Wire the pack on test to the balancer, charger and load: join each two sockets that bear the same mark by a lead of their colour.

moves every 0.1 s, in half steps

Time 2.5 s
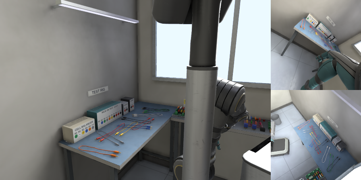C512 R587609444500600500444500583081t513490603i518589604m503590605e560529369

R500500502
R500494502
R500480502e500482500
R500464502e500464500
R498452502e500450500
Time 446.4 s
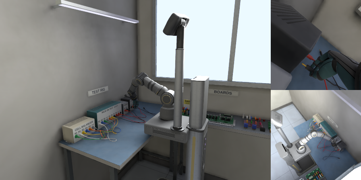C512 R497640683489599502563506577006t511528605i519547606m504546606e512553597

R489500506
R486500508
R486500508
R488500508
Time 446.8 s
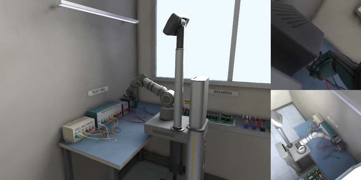C512 R494640684490600501565505575006t511528605i519547606m504546606e511556598

R488500508
hold
Rt504518494i498488495m500492497
Rt505520492i498487494m500491496
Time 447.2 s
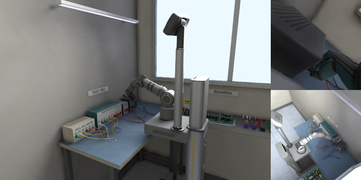C512 R494640685491600501566505575006t509528605i519546606m504547606e511557599

Rt505522492i498486494
Rt505522491
Rt505523491i497485494m501490495
R491498505t506529487i496482491m501488494
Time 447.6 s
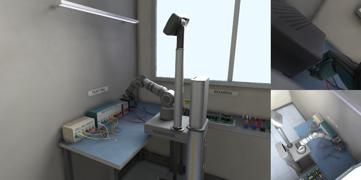C512 R494640685491600501566505575005t509529604i521546606m504547606e511557599

R485498505
R481498507i495481491m501487494
R480498509t508529486i498481490
R481498507
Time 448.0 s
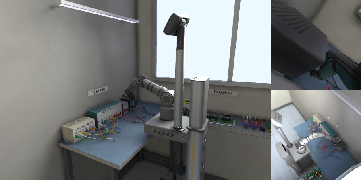C512 R493640686491600501566505575005t509529604i519546606m507547607e511558600

R476498508
R472498507
R477500506
R475500502
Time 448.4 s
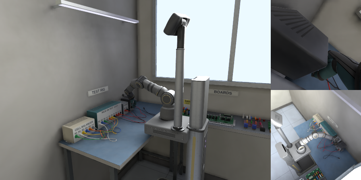C512 R492640687491600501566505575004t505530604i518545605m509548607e511560601

hold
R480502500
R484504501
R487504502
